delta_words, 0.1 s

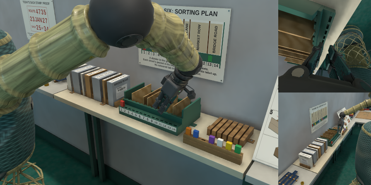R 76 472 936, -40 86 31, -63 -1 -77, 18. Base. Camera 585, -1 40 92, 100 3 0

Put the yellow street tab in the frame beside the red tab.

R right 42 near 37 tipaway 0 B500500500
